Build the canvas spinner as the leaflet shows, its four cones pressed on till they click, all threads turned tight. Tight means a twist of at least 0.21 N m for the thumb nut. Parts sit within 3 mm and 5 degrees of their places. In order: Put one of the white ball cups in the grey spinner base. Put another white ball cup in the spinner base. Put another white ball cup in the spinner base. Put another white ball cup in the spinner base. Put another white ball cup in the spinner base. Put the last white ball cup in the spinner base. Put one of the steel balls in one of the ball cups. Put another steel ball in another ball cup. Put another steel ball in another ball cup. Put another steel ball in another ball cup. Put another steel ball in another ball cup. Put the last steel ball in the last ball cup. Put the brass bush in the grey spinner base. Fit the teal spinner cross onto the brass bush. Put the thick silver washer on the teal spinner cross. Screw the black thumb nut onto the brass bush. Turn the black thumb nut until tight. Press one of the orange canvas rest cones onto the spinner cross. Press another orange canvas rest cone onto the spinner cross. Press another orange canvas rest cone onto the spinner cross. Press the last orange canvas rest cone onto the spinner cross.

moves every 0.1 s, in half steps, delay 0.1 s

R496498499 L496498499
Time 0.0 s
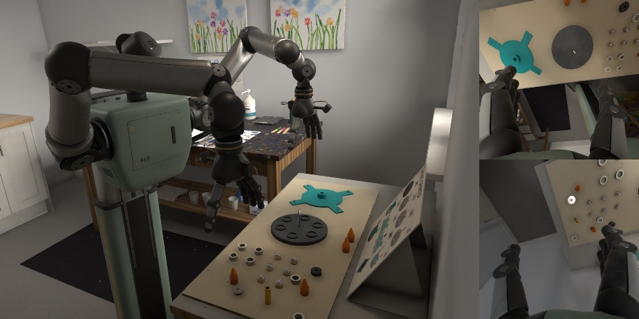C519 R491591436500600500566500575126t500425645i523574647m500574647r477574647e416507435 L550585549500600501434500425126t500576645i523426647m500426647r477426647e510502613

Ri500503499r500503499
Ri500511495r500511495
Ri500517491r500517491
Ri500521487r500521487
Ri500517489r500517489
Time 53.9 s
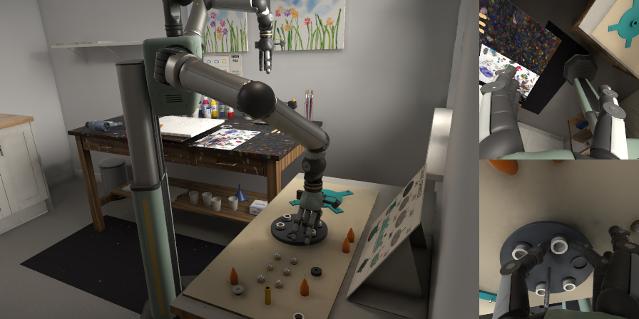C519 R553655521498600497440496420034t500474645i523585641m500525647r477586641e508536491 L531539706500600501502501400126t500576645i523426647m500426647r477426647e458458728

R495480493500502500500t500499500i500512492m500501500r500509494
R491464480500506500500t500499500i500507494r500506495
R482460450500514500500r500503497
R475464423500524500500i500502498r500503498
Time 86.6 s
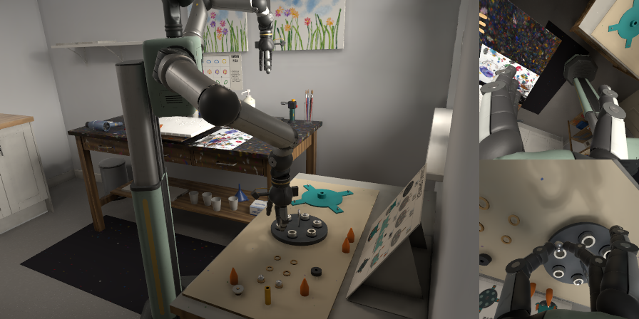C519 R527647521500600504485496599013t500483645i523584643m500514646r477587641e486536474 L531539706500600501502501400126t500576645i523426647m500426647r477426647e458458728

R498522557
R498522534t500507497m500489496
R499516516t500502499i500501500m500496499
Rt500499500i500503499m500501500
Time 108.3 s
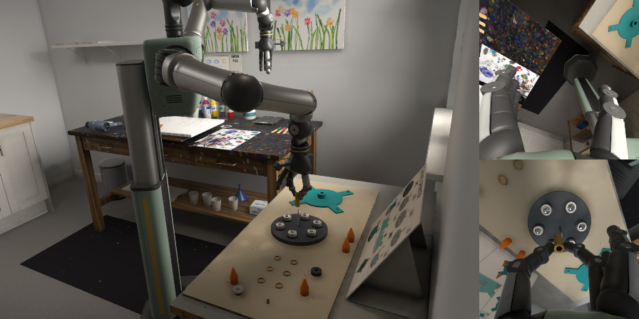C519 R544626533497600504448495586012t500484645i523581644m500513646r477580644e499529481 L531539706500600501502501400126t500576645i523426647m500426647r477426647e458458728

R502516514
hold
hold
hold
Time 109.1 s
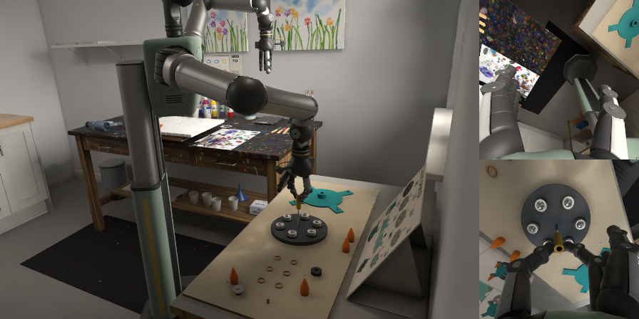C519 R545630535498600504449495586012t500484645i523580644m500513646r477580644e502532484 L531539706500600501502501400126t500576645i523426647m500426647r477426647e458458728

R498522502
R498526502
R497536504
R497544504
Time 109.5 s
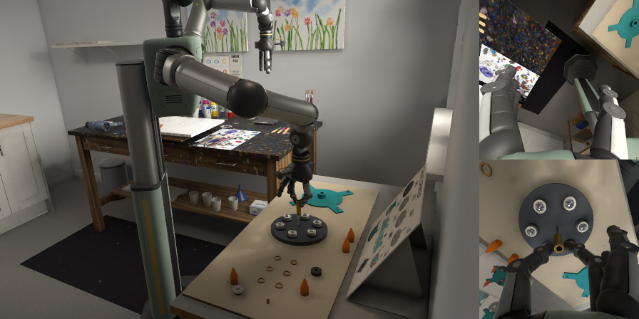C519 R545636535498600504449495586012t500484645i523580644m500513646r477580644e502534484 L531539706500600501502501400126t500576645i523426647m500426647r477426647e458458728

R498548502
R498544502t500506497i500499500m500490496r500499500
R497534504t500508497m500489495r500499501
R495522503t500506498m500491497
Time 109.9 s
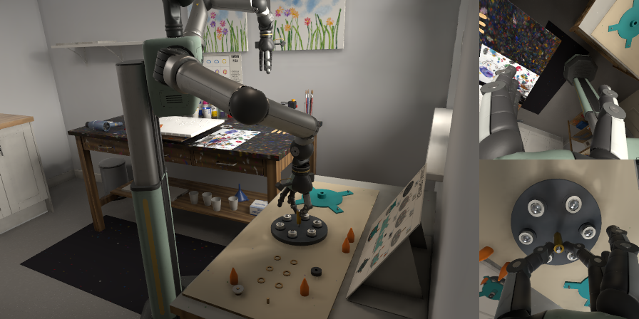C519 R545646535497600504449495586011t500484644i523580644m500513646r477579644e503539486 L531539706500600501502501400126t500576645i523426647m500426647r477426647e458458728

R495514503t500502499m500497499r500501500
Rt500499500i500501500m500501500
R497502504
Rt500499500m500502500
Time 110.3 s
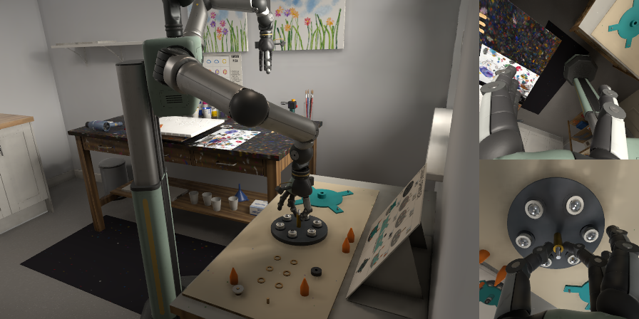C519 R545648535498600504449495586014t500482645i523580644m500514646r477580644e503540487 L531539706500600501502501400126t500576645i523426647m500426647r477426647e458458728

hold
R498500502t500497500m500504500
Rt500495500i500507496m500506500r500507496
Rt500495500i500513492r500513492
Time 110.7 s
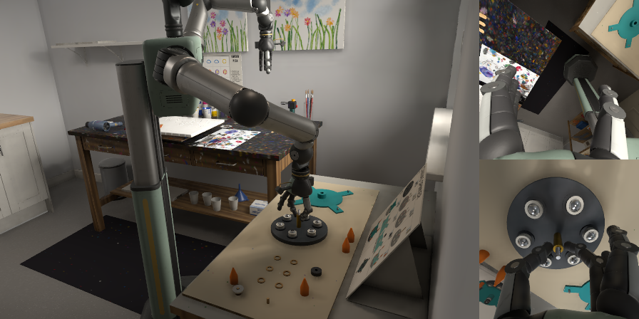C519 R545648535498600504449495586018t500480645i523580644m500516646r477580644e503541487 L531539706500600501502501400126t500576645i523426647m500426647r477426647e458458728

Rt500497500i500516489r500516490
Rt500499500i500513491r500515490
R498500502i500510493r500510492
Ri500506495r500506495
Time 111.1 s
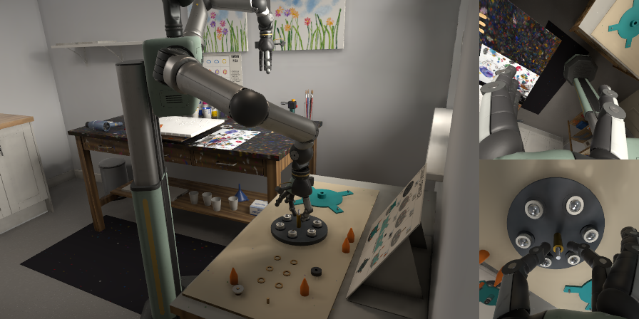C519 R545648535498600504449495586026t500477645i523597634m500520646r477598633e503541487 L531539706500600501502501400126t500576645i523426647m500426647r477426647e458458728

R498500502i500504497
Rr500504496
Ri500503497
Ri500502498
R498488502t500497500m500504501r500502498
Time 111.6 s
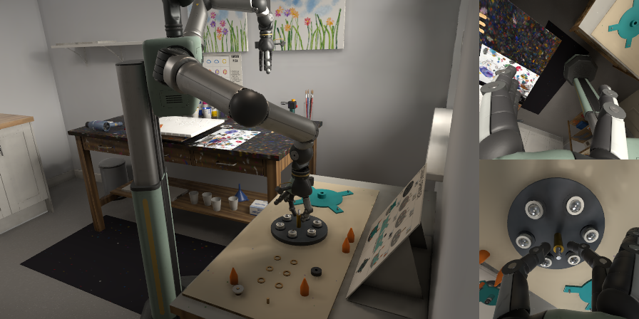C519 R545648535498600504449495586026t500477645i523602630m500520646r477600632e503541487 L531539706500600501502501400126t500576645i523426647m500426647r477426647e458458728

R498468502t500493500i500503498m500508501
R505452515t500491500m500510500
R517448542i500502498e520476512
R531456566r500503498
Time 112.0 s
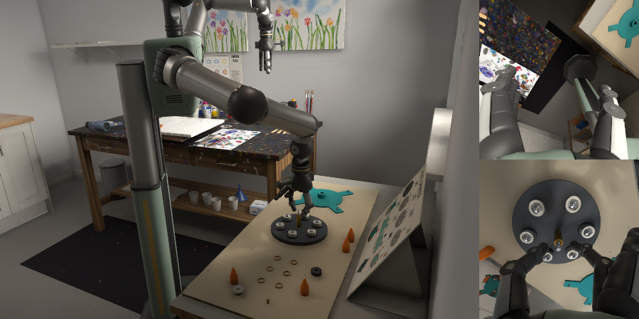C519 R545642536498600504449495586037t500472645i523602630m500527647r477599633e503538486 L531539706500600501502501400126t500576645i523426647m500426647r477426647e458458728

R541476582
R547492591r500504496
R551500594
R547506589
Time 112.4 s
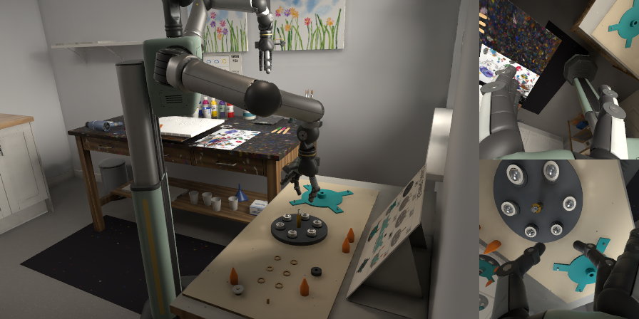C519 R554636552497600504448495586045t500468645i523603629m500531646r477601631e514537499 L531539706500600501502501400126t500576645i523426647m500426647r477426647e458458728

R547510591
R545514591498500498500
R545516589
R547522591
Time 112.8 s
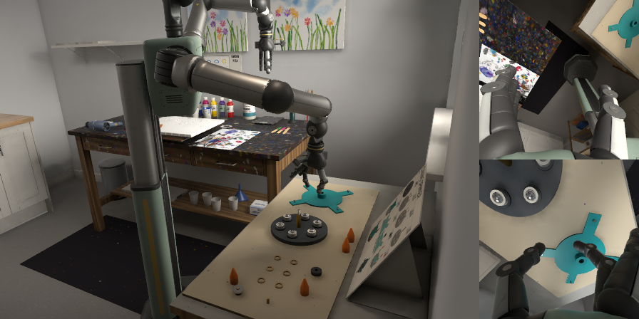C519 R565638572497600504449495586045t500468645i523603629m500531646r477602629e524540519 L531539706500600501502501400126t500576645i523426647m500426647r477426647e458458728

R545526589
R541532580
R535536565
R526538549
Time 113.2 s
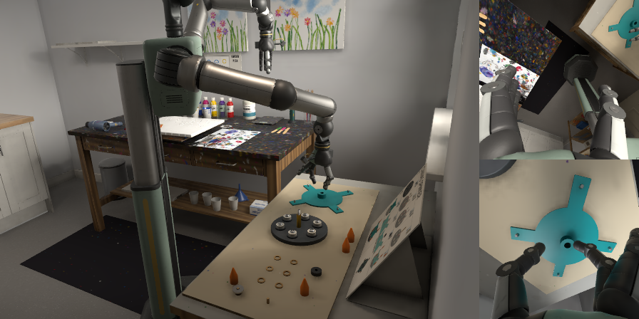C519 R575643591497600504449495586045t500468645i523603629m500531646r477603629e529543543 L531539706500600501502501400126t500576645i523426647m500426647r477426647e458458728

R514536527
R506524513
R501512504
R500504502500500498500
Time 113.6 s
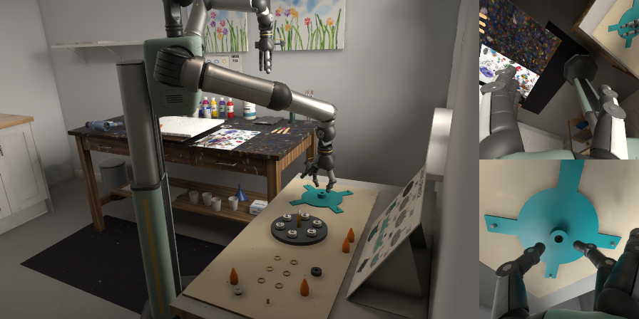C519 R579651598497600504449495586045t500468645i523603629m500531646r477603629e527547558 L531539706500600501502501400126t500576645i523426647m500426647r477426647e458458728

hold
hold
R495514503
R491530503
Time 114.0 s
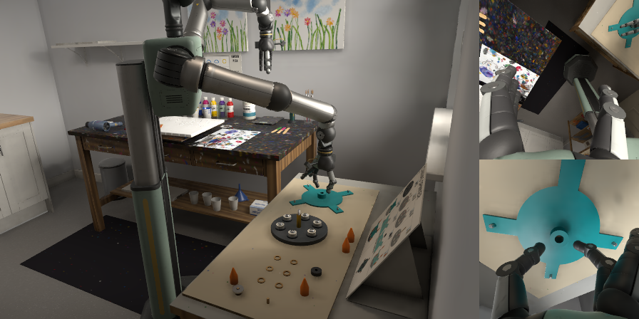C519 R579651598498600504449496586045t500468645i523603629m500531646r477603629e527547558 L531539706500600501502501400126t500576645i523426647m500426647r477426647e458458728

R491532503
R496524501t500502500m500499500
R498514500t500505500m500495500
R498506502
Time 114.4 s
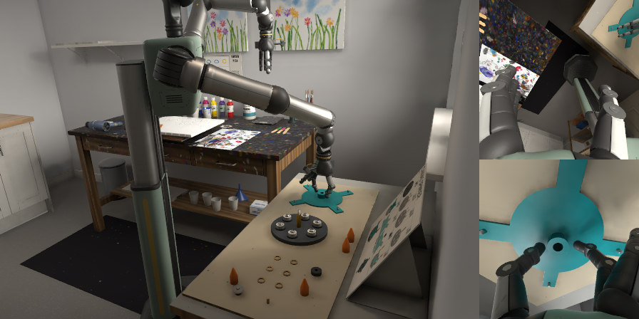C519 R578657598498600504449496586045t500468645i523603629m500531646r477603629e526550561 L531539706500600501502501400126t500576645i523426647m500426647r477426647e458458728

Rt500505500m500495500
R498502502t500505500m500495500
Rt500505500m500496500
Rt500503499i500499501m500497499r500500501
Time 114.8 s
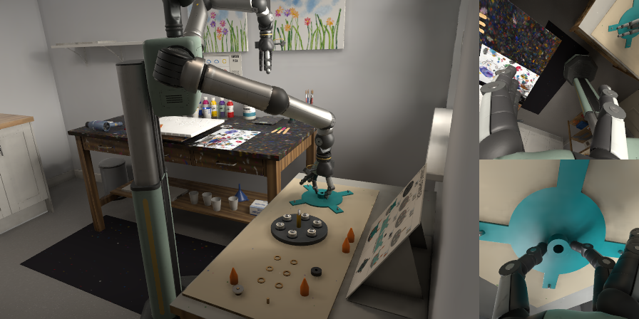C519 R578658598498600504449496586035t500473645i523603629m500525646r477603629e525551561 L531539706500600501502501400126t500576645i523426647m500426647r477426647e458458728

Rt500509497i500495504m500487496r500497503
Rt500516494i500494505m500477491r500494505
Rt500518493i500494505m500475490r500492507
Rt500519494i500494505r500493506
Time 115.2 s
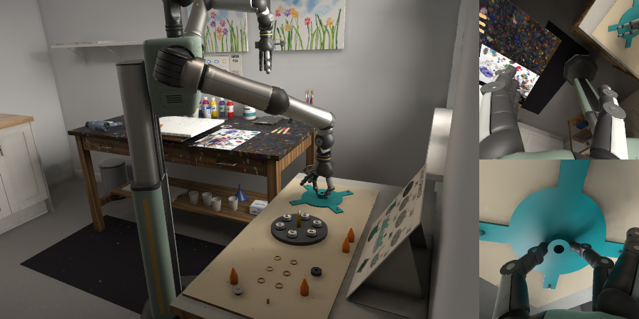C519 R578658598498600504449496586030t500475645i523599632m500522646r477599632e525551561 L531539706500600501502501400126t500576645i523426647m500426647r477426647e458458728

R498488500t500518494i500494505m500476491r500495504
R495470495t500517494i500493505r500496503
R489450482500492500500t500516495i500493504m500476491r500497502e517464424
R476436461500482500500i500494504m500477491
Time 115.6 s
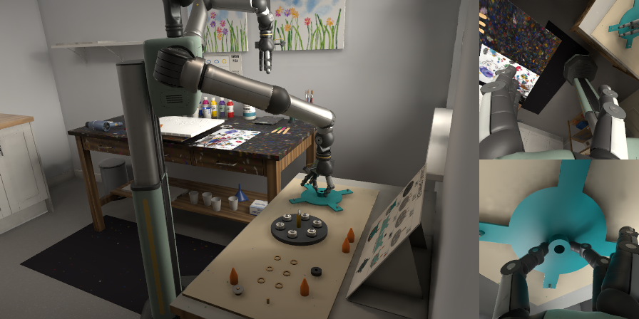C519 R577655597498600504449496586029t500476644i523593637m500523646r477591638e527549557 L531539706500600500502500400126t500576645i523426647m500426647r477426647e458458728

R466432441500476502500t500515495i500493504r500499501
R461440432500474502500i500493504m500478492r500498501
R456448425500472502500t500514495i500495502r500499501
R452456423500472502500i500496502m500479492
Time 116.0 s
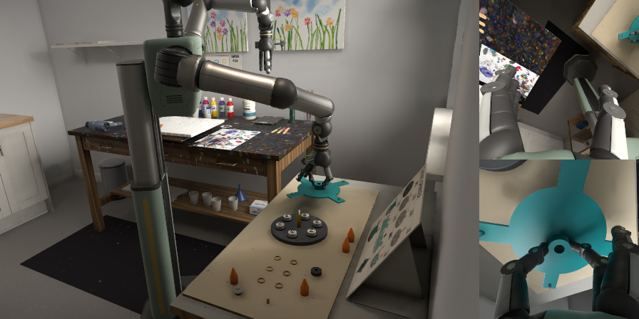C519 R571641585498600503435496576029t500476644i523584642m500523646r477589640e529540535 L531539706499600500502500400126t500576645i523426647m500426647r477426647e458458728

R453462419500472500500i500497501
R453470419500474502500t500514496i500496502
R452474417500474502500
R450478414500472502500
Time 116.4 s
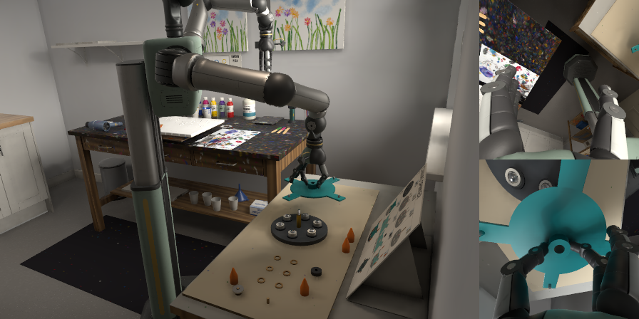C519 R562633567497600503421496561029t500476644i523580644m500523646r477587641e524534513 L531539706499600500502500400126t500576645i523426647m500426647r477426647e458458728

R450484414500470502500
R452492415500470502500
R453500419500470500500t500513495m500481493e442484425
R459508430500472500500e446490438
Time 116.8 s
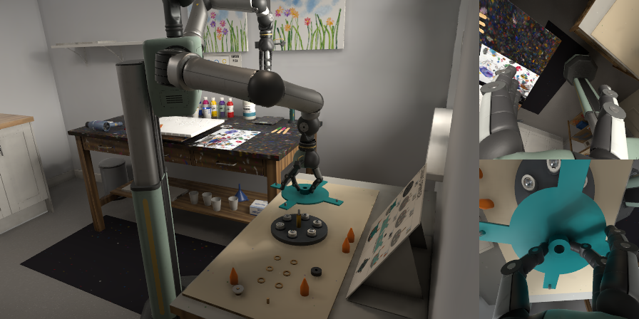C519 R551629547496600502409496541029t500476645i523578645m500523646r477587641e513530495 L531539706500600500502500400126t500576645i523426647m500426647r477426647e458458728

R470518450500478502500t500513496e460498459
R478526472500486502500
R490524488500492500500m500480493
R496518497
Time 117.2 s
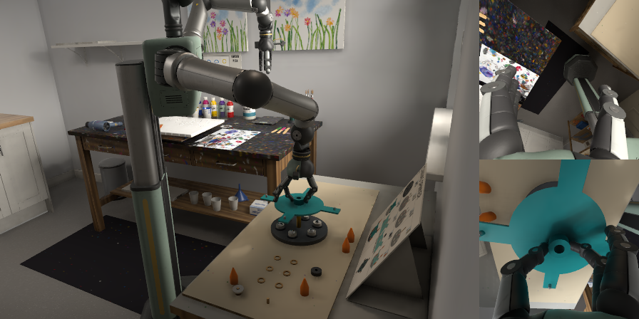C519 R545633535496600501403496525029t500476645i523578645m500523646r477587641e506529487 L531539706500600501502501400126t500576645i523426647m500426647r477426647e458458728

R500514502
R497516504
R496520501
R498522502
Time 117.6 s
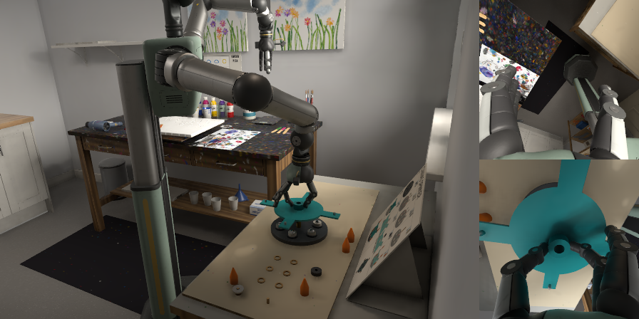C519 R544637535496600501403496524029t500476645i523578645m500522646r477587641e506531487 L531539706499600501502501400126t500576645i523426647m500426647r477426647e458458728

R500516502
R497506504
R497500504
hold
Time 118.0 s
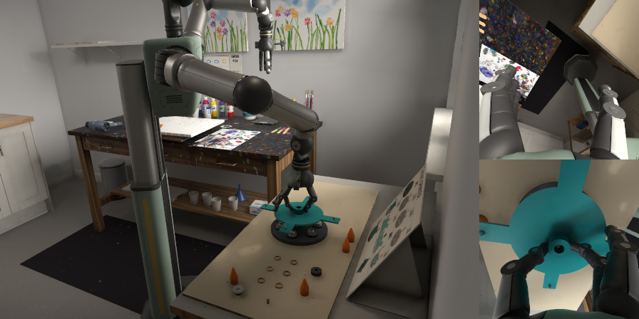C519 R544641535496600501403496524029t500476645i523578645m500522646r477587641e506532488 L531539706500600501502501400126t500576645i523426647m500426647r477426647e458458728

hold
hold
R499500504
R499506504
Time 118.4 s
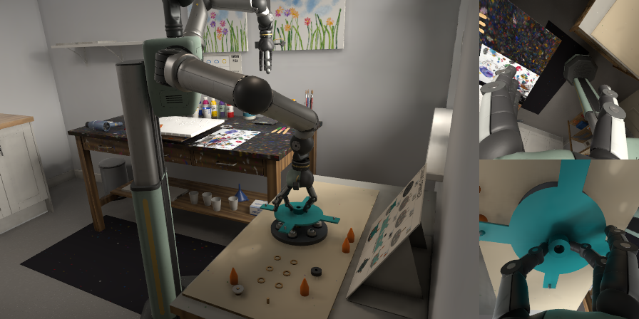C519 R544641535496600501403496524029t500476645i523578645m500522646r477587641e506532487 L531539706500600501502501400126t500576645i523426647m500426647r477426647e458458728

R497512504
R498520502
R498526502
R498524502
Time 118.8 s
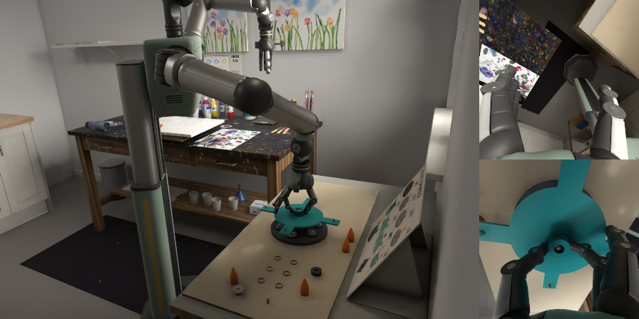C519 R545643535496600501403496524029t500476645i523578645m500522646r477587641e506534488 L531539706500600501502501400126t500576645i523426647m500426647r477426647e458458728

R498520502t500510497m500485495
R498512502t500503499m500495499r500501500
Rt500499500m500501500
R497500504
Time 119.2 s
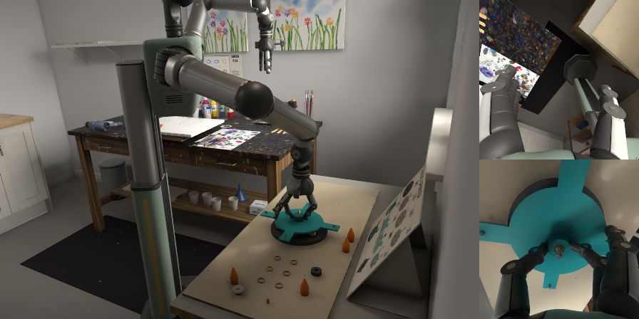C519 R545648535496600501403496524030t500475645i523578645m500523646r477587641e507536489 L531539706500600501502501400126t500576645i523426647m500426647r477426647e458458728

Rt500499500
R497498504t500499500m500500499r500499501
R498494502t500497500m500502500r500498501
R498484502t500493500i500508496m500507500r500505497
